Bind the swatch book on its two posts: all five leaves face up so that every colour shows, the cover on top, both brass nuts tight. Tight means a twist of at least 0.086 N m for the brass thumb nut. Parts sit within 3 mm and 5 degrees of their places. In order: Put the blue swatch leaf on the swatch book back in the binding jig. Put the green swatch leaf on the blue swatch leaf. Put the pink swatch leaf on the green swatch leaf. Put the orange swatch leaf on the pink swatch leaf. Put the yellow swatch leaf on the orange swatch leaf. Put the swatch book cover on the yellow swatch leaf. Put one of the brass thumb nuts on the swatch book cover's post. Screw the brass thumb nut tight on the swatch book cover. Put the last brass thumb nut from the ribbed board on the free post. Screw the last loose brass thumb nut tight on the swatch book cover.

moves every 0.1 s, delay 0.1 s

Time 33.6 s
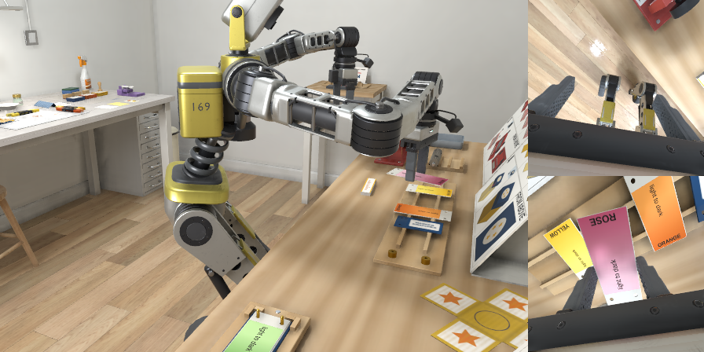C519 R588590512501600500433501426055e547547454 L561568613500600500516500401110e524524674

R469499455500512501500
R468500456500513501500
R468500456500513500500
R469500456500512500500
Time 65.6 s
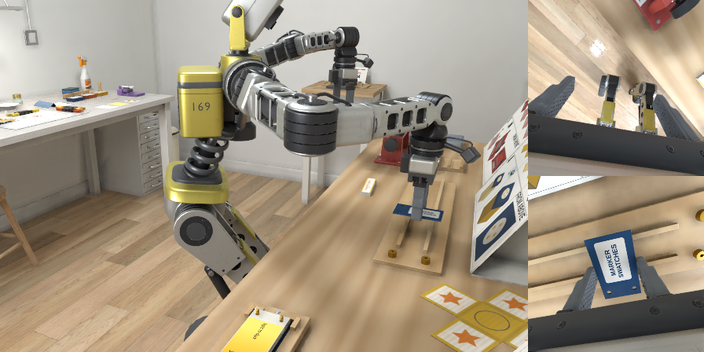C519 R578594472500600500455500411055e514539435 L561568613500600500516500401110e524524674

R471490469500516500500
R469492467500517500500
R468495467500517500500e457487499
R468497466500517501500
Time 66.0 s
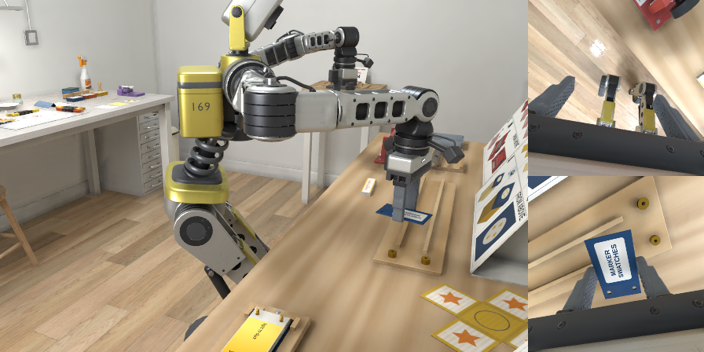C519 R565590458500600500435500424055e495532433 L561569613500600500516500401110e524524674

R468498466500517501500
R468499466500517500500
R468499466500517500500
R468499466500517500500e466492510
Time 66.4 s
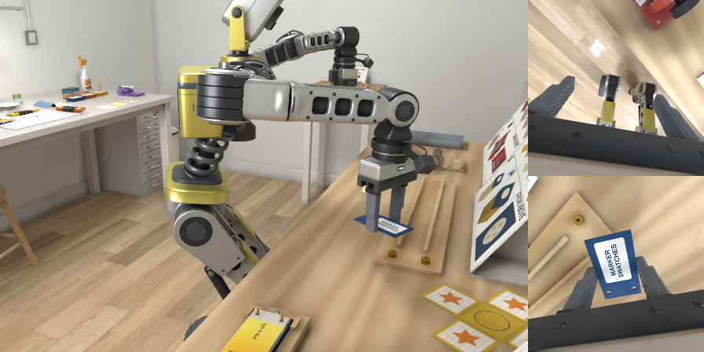C519 R551590443500600500417500444055e478527436 L561568613500600500516500401110e524524674

R468500466500517500500e470496510
R468500466500517500500
R468500465499517501500
R468500466499517501500
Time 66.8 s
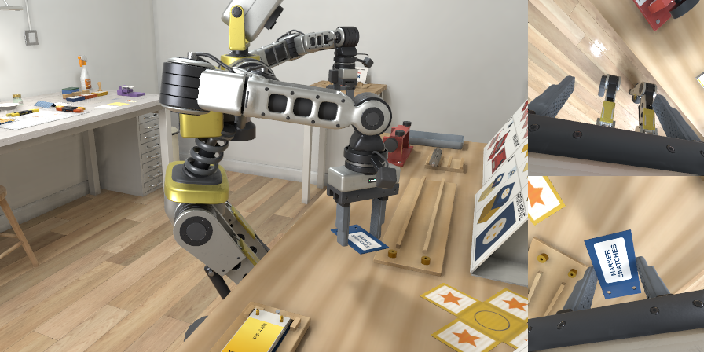C519 R537590428500600500405501467055e466524441 L561568613500600500516500401110e525524674

R468500466500517500500
R468500466500518500500
R468500466500517500500e487502507
R468500466500517500500e490503505
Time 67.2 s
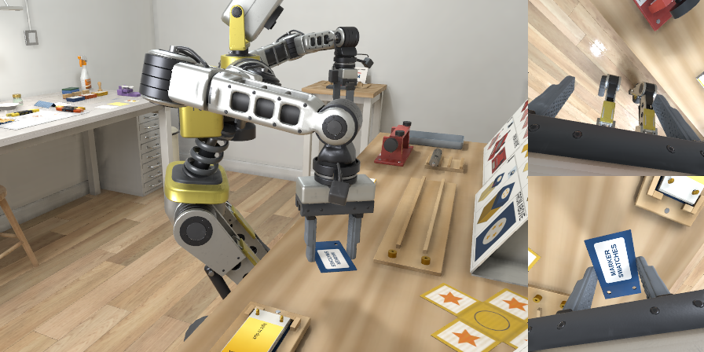C519 R523590413500600500400500494055e459523445 L561568613500600500516500401110e524524674

R468500466499517500500e493501504
R468501466499517501500e496502502
R468503466500517501500
R470506467500517500500
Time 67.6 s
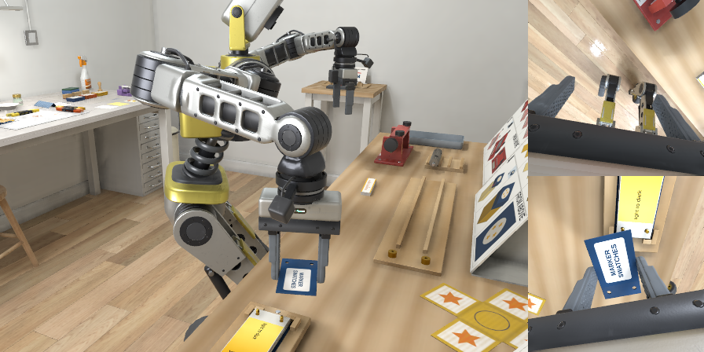C519 R509590398500600500402500520055e457525446 L561568613500600500516500401110e524524674

R474512472499515500500
R479517478499513500500
R489518487499508500500
R497516496500503501500
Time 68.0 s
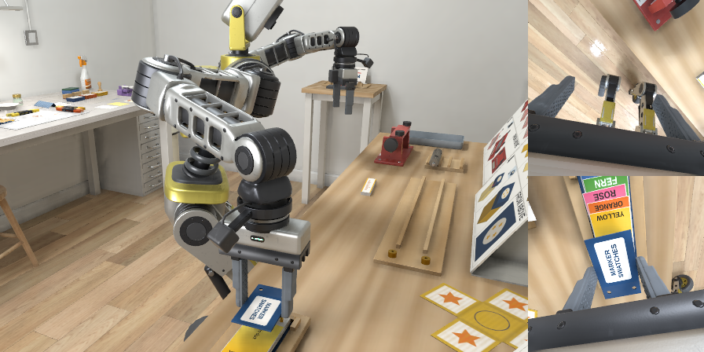C519 R498596386500600500409500540055e458528444 L561568613500600500516500401110e524524674

R500510500500501501500
R500504500
R500501500
hold
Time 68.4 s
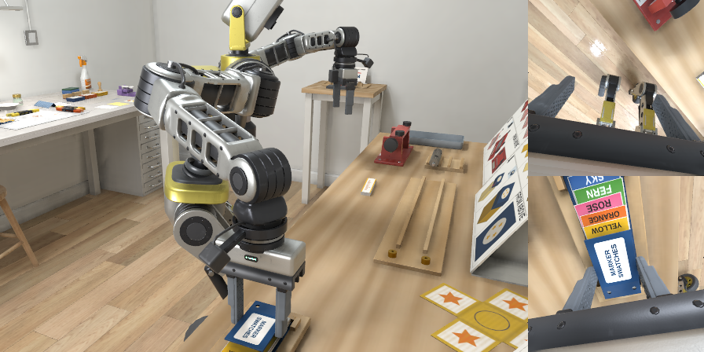C519 R498600386500600500409499542055e459529444 L561568613500600500516500401110e524524674

hold
R500501500500500499500
hold
R500502500
R500503500
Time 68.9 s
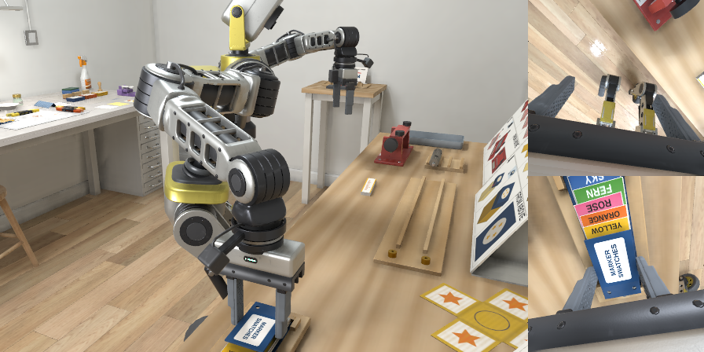C519 R498600386500600500409500542055e458529444 L561568613500600500516500401110e524524674

R500504500
R500503500
R500502500
R500501500500500500514
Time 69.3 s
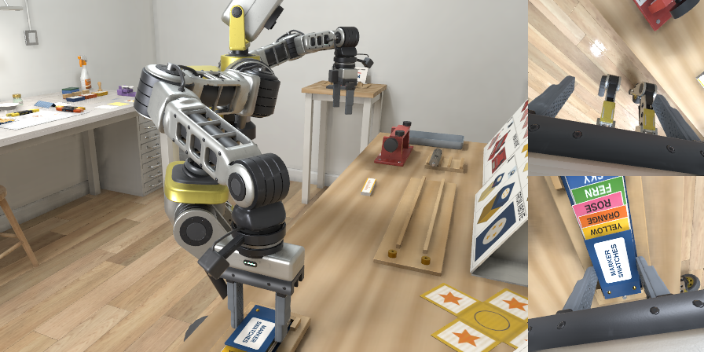C519 R498601386500600500409500542055e458530444 L561568613500600500516500401110e524524674

R500501500500500500508
hold
hold
hold
hold
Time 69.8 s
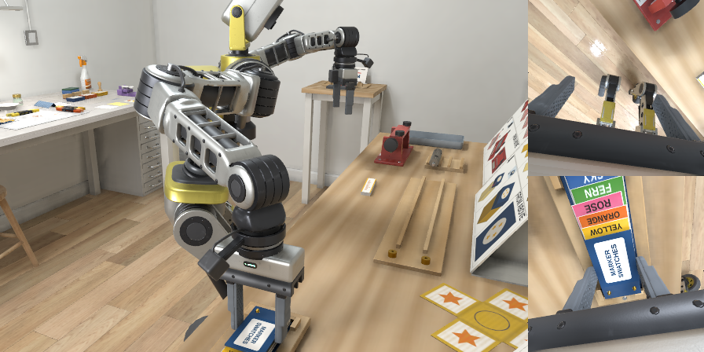C519 R498602386500600500409500542061e458530444 L561568613500600500516500401110e524524674

hold
hold
R501490501500499500500
R503481502500498500500
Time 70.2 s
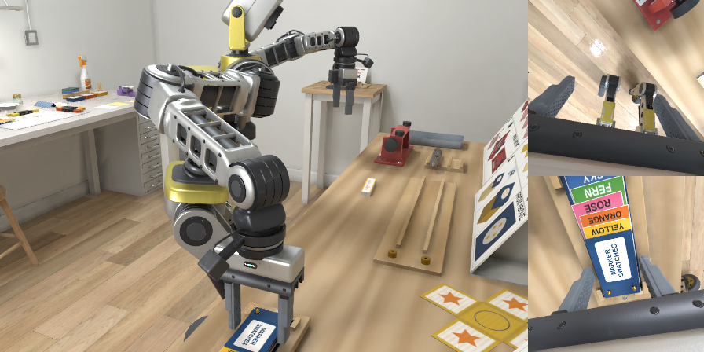C519 R498600386500600500409500541063e458529444 L561568612500600500516500401110e524524674

R511476508500495500500
R522477516500492500500e500493501
R532483523500491500500
R538490527500490500465
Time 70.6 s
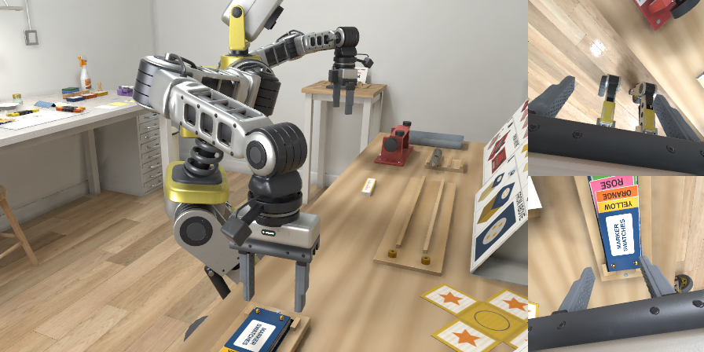C519 R507591392500600500405500532063e458525445 L561569613500600500516500401110e525524674

R542496529501489500500
R542499530501489500500
R542500530500489500500e515502492
R542500530500489500500
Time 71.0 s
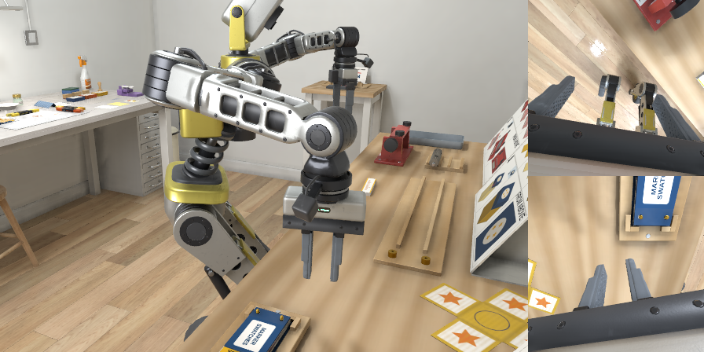C519 R525590406500600500401500515028e464524442 L561568613500600500516500401110e525524674

R542500529500489500500
R542500529500489500500
R542500530500489499500
R542500530500489499500e529509490
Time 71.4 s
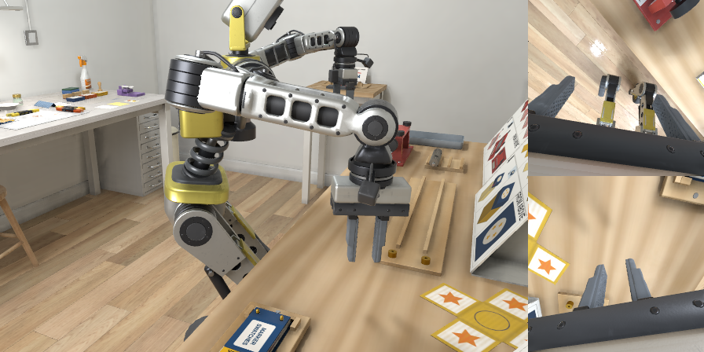C519 R544590419500600500400500498028e475525437 L561568613500600500516500401110e525524674

R541500529500489500500e533513490
R542501530500489500500
R541503529500489500500
R539505528501490500500
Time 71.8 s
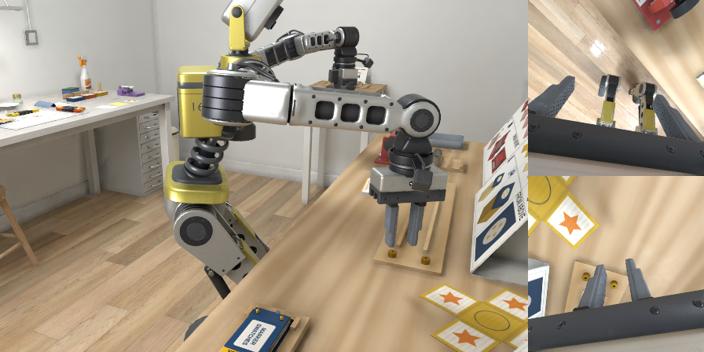C519 R562590432500600500402500481028e490530434 L561568613500600500516500401110e525524674

R534509524500491500500
R527513519500493499500
R516515511500495499500
R505514504
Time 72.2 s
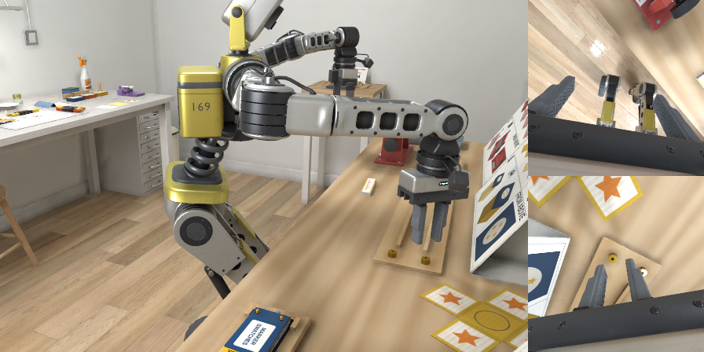C519 R574595440500600500404500471028e502535434 L561569613500600500516500401110e524524674

R501509500
hold
R500500500
hold
R500501500
R500507500
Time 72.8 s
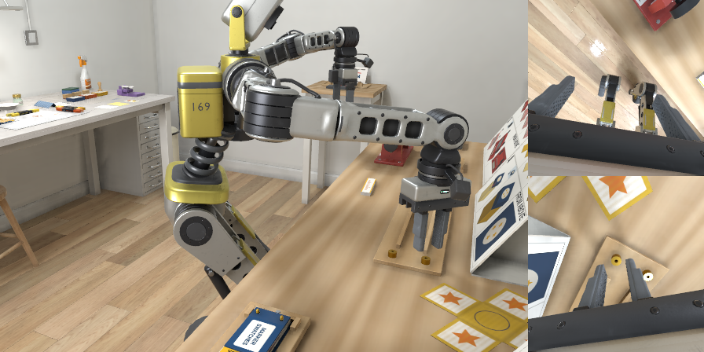C519 R574598440500600500404500470028e503535434 L561568613500600500516500401110e524524674

R500514500
R500515500
R500513500
R499508500
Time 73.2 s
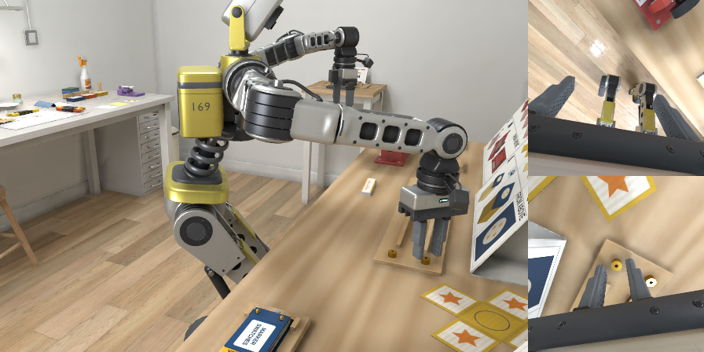C519 R574603440500600500404500470028e503535434 L561568613500600500516500401110e524524674

R500503500
hold
R500500500500500500479
hold
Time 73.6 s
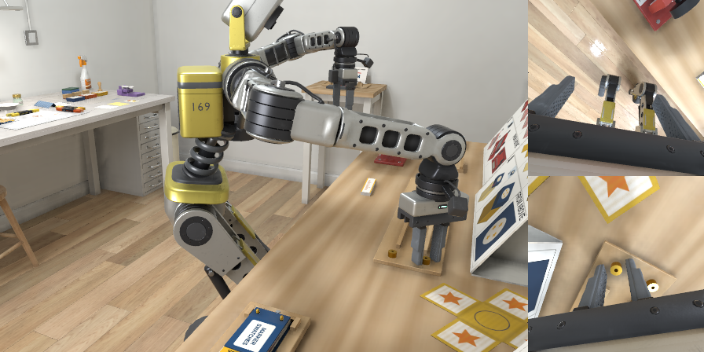C519 R574604440500600500404500470028e504535434 L561568613500600500516500401110e524524674

hold
hold
R500499500
R500493500
R500487500
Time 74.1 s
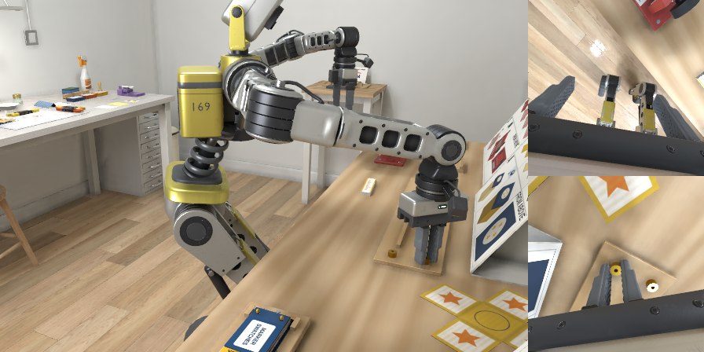C519 R574604440500600500404500470015e503535434 L561568613500600500516500401110e524524674

R500484500
R500485500
R500491500
R500497500
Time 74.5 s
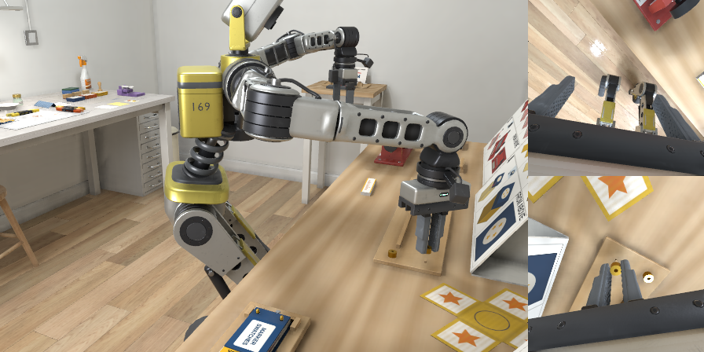C519 R574598440500600500404500470015e502534434 L561568613500600500516500401110e524524674

hold
hold
R498491499
R493483496
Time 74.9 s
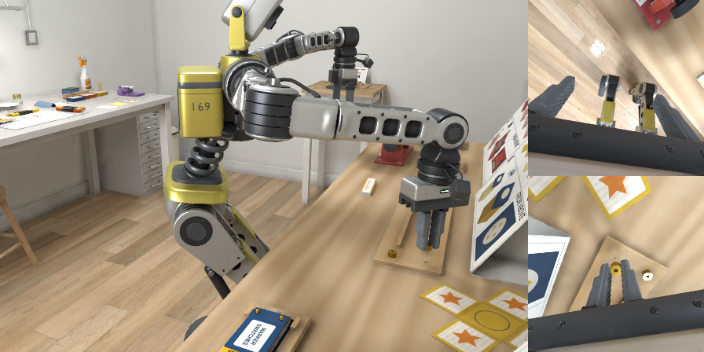C519 R574596440500600500404500470015e502534434 L561568613500600500516500401110e524524674

R481483488500499500500
R469487481500498500500e469491500
R460492476500498500500
R457496474500498500500
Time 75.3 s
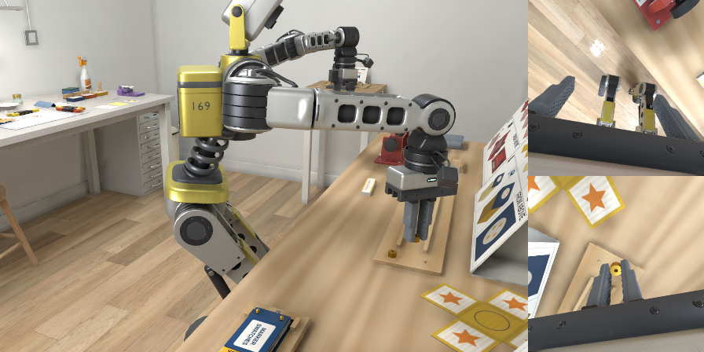C519 R562590433501600500405501468015e489530434 L561568613500600500516500401110e525524674

R455499473500498501500
R455500473500498501500
R455500473500498500500
R455499472500498500500e466495513
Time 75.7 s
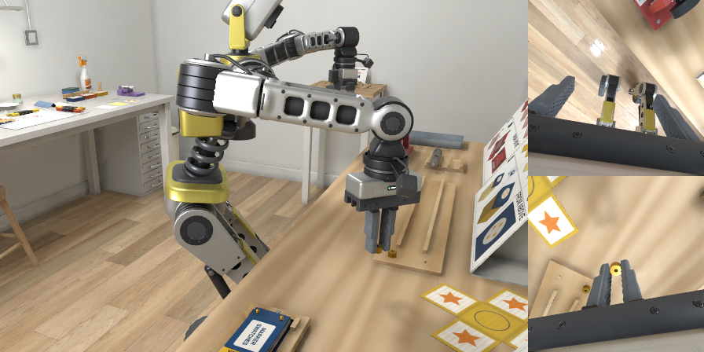C519 R542590421500600500406500465015e472525438 L561569613500600500516500401110e524524674

R455499472500498500500e470499513
R455500472500498501500e473499513
R455500473500498501500e477499512
R455501473500498501500
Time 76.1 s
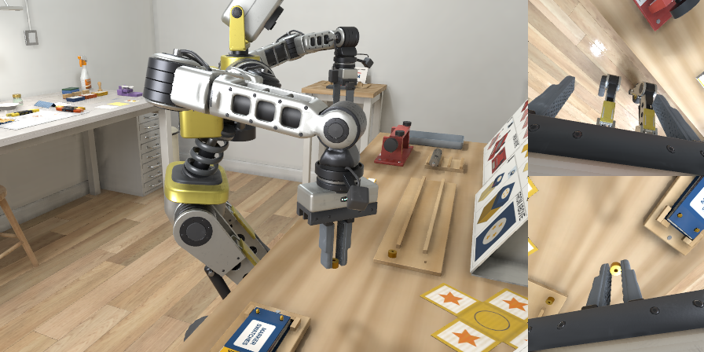C519 R522590408500600500407500462015e460524444 L561568613500600500516500401110e524524674

R455502473500498500500
R457504473500498500500
R462508476
R470511482499498501500
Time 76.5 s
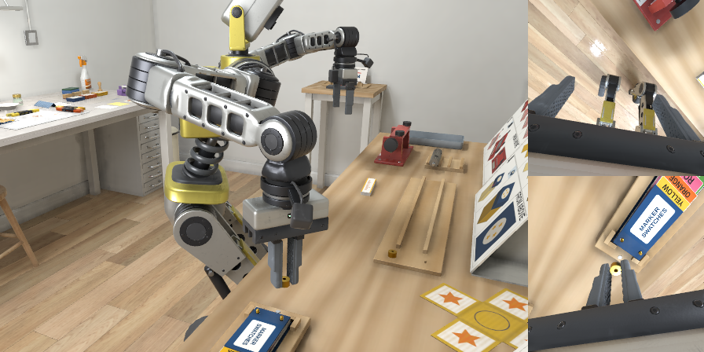C519 R503592397500600501408501460015e454525448 L561568613500600500516500401110e524524674

R483514489e496509501
R493515495500500500500
R499510499
R500504500
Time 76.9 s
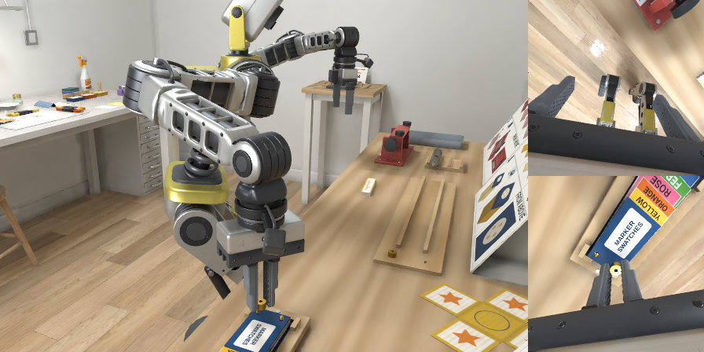C519 R499597394500600500409500459015e453528448 L561568612500600500516500401110e524524674

hold
hold
R498501505
R497502509
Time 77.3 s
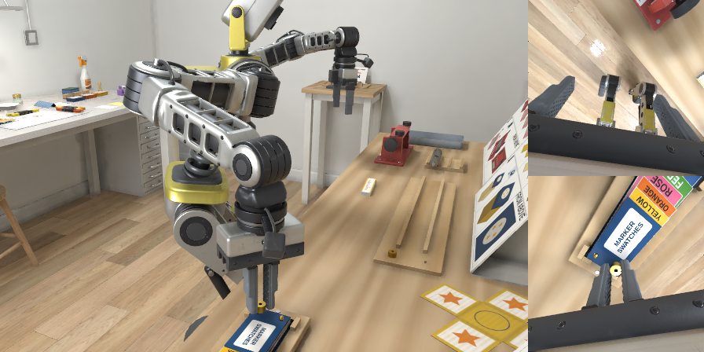C519 R498598395500600500409500459015e452528448 L561568613500600500516500401110e524524674

R497502506
R499503502
R500504500
R500503500
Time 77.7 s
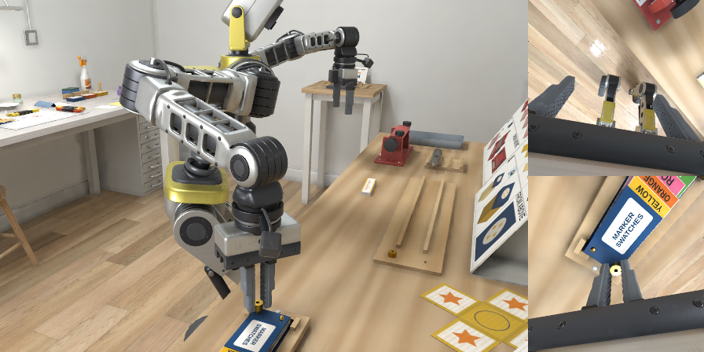C519 R498599396500600500409500459015e451528449 L561568613500600500516500401110e524524674

R500502500
R500502500
hold
hold
R500501500500524500500
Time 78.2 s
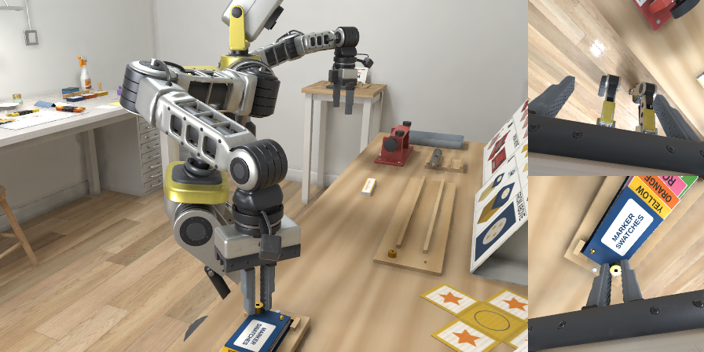C519 R498600396500600500409500459015e451528449 L561568613500600500516500401110e524524674

R500501500500548500500e501496500
R500501500500556500500
R500501500500556500500
R500501501500556500500e502496499
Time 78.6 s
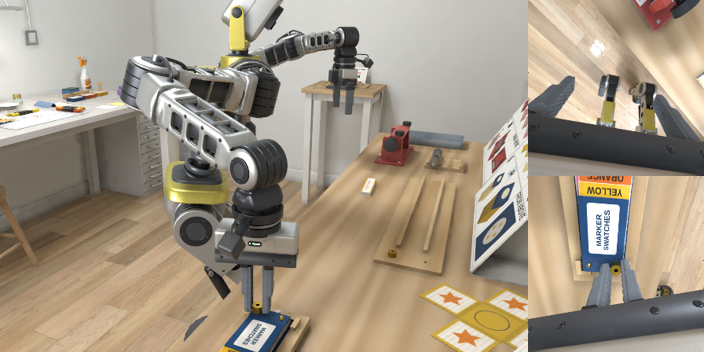C519 R498600396500600500406500535015e452525449 L561569613500600500516500401110e524524674

R500501501500556500500
R500501501500557500500
R500501500500557500500
R500501500501556500500e503493500
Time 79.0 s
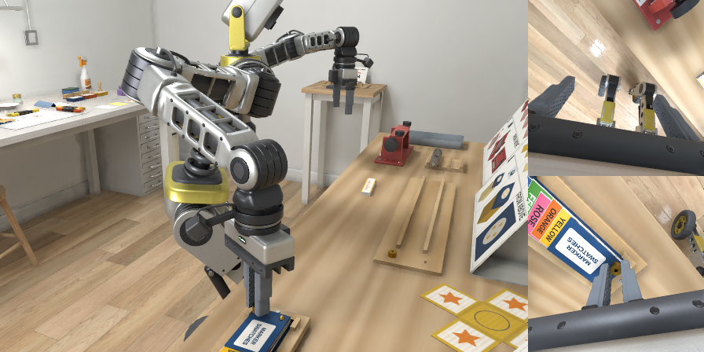C519 R498600396500600500465500594015e453522449 L561568613500600500516500401110e525524674

R500501500500556500500
R500501500500557500500
R500501500500557500500e504492500
R500501500500557500500
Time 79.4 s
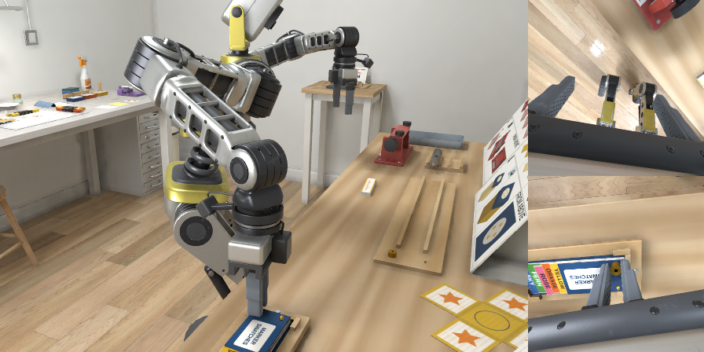C519 R498600396500600500548500587015e455519448 L561569613500600500516500401110e524524674

R500501500500557500500
R500501500500556500500e507490499
R500501500500556500500
R500501500500557500500
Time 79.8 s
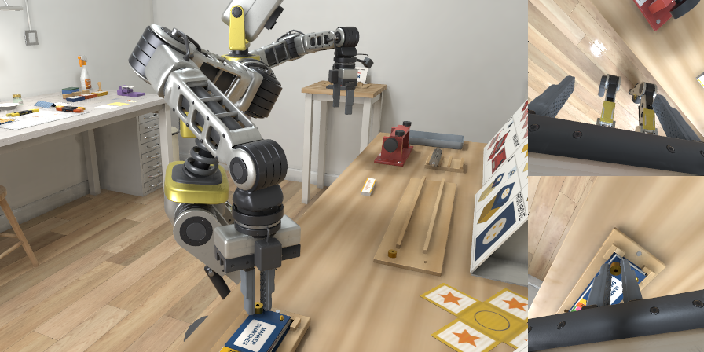C519 R498600396500600500598500521015e458514448 L561568613500600500516500401110e524524674

R500501500500557500500e510489499
R500501500500556500500
R500501500500556500500
R500501500501557500500e512488499
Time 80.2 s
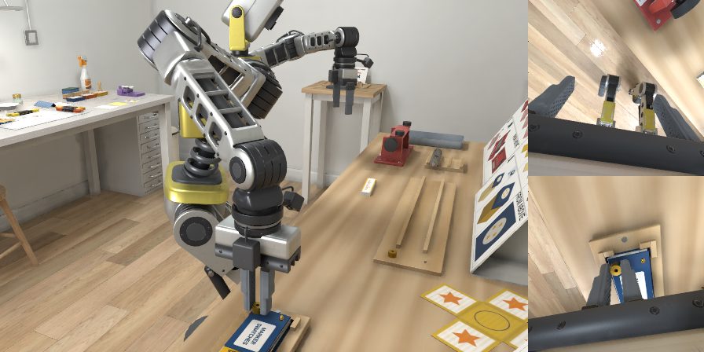C519 R498600396500600500580500439015e463508448 L561568613500600500516500401110e524524674

R500501500501557500500
R500501500500556500500
R500501500500556500500e516488500
R500501500500556500500
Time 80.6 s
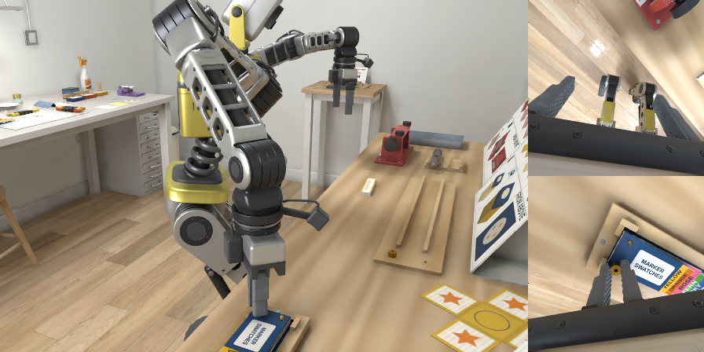C519 R498600396501600500506500400015e469503448 L561569613500600500516500401110e525524674

R500501500501553500500e516491499
R500501500501533501500
R500501500500511501500
R500501500500501500500
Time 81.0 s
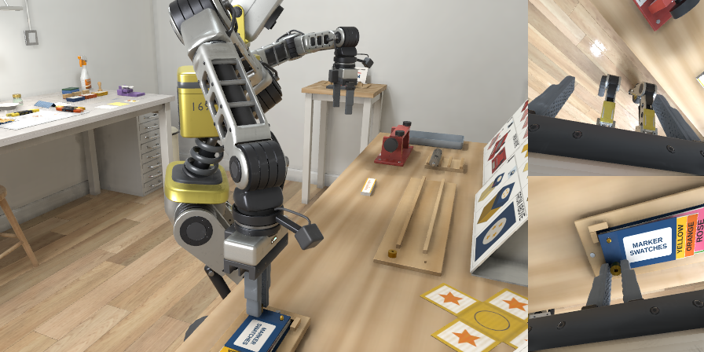C519 R498600396500600500456500410015e474500448 L561568613500600500516500401110e524524674

hold
R500501500500499500514
R500501500500499500507
R500500500500496500500
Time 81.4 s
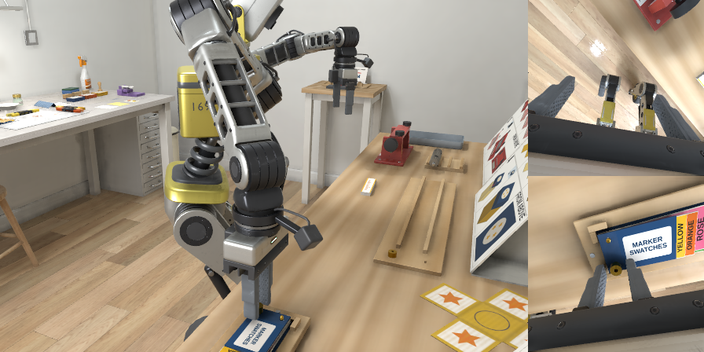C519 R498600396500600500456500410025e474500448 L561568613500600500516500401110e524524674

R500499500500477500500
R500499500500456500500e484509501
R500500500500447500500
R500500500500445500500
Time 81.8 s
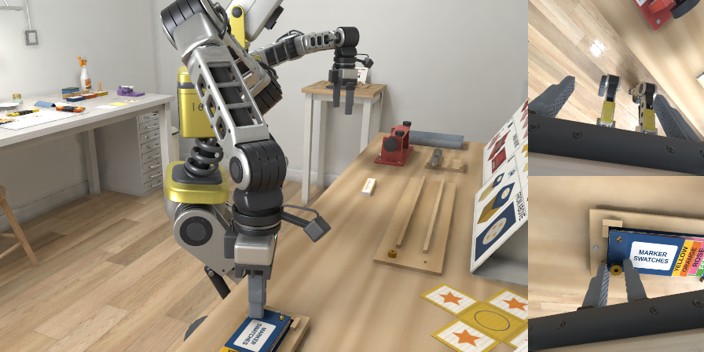C519 R498600396500600500510500400022e469503448 L561568613500600500516500401110e524524674

R500500500500445500500e484513500
R500500500500446500500
R500500500500446500500
R500500500500445500500e487513501
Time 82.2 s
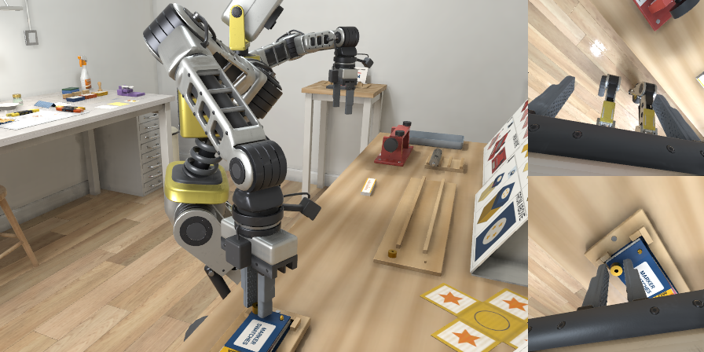C519 R498600396500600500580500440022e463508448 L561568613500600500516500401110e524524674

R500500500500445500500
R500500499500446500500
R501500500500446500500e490513501
R500500500500446500500
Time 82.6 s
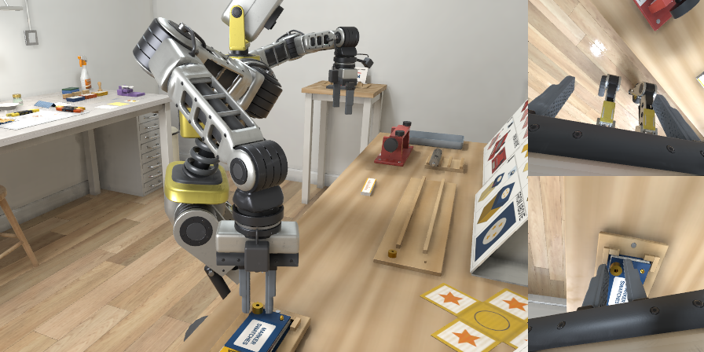C519 R498600396500600500598500519022e458514448 L561569613500600500516500401110e524524674

R500500500500446500500
R500500500500445500500
R500500500500445500500e492512501
R500500500500446500500
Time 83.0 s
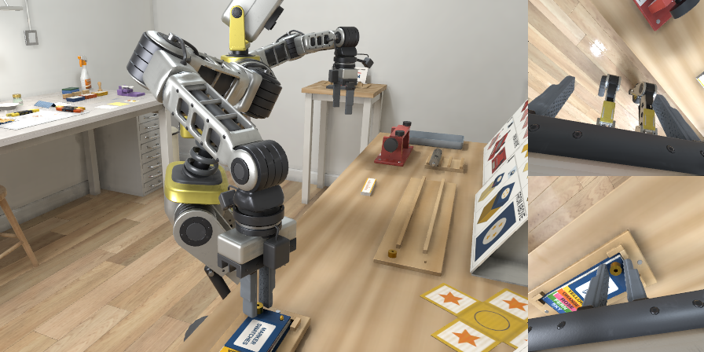C519 R498600396500600500553500585022e455519448 L561568613500600500516500401110e524524674

R500501500500446499500
R500500500500445500500
R500500500500445500500e495510501
R500500500500446500500
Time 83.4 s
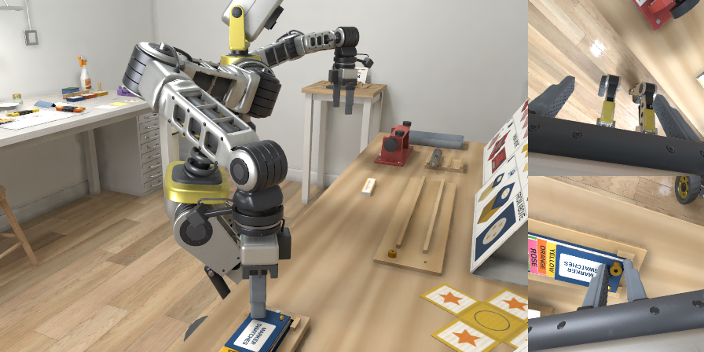C519 R498600396500600500473500596022e453523449 L561569613500600500516500401110e525524674

R500500500500446500500
R500500501500445500500
R500500500500445500500e497509500
R500500500500446500500
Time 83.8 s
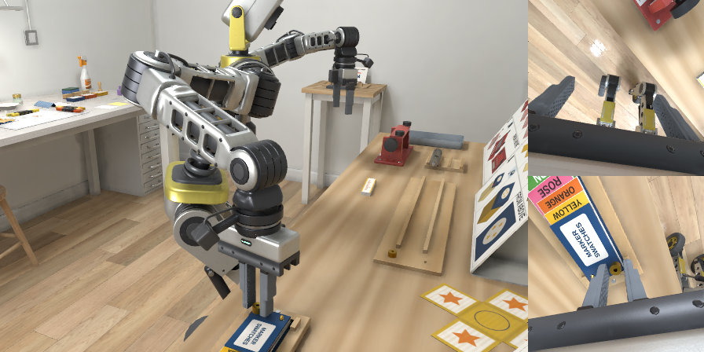C519 R498600396500600500411500545022e452526449 L561568613500600500516500401110e524524674

R500501500500446500500
R500500500500448500500e499508499
R500500500500459500500
R500500499500473500485
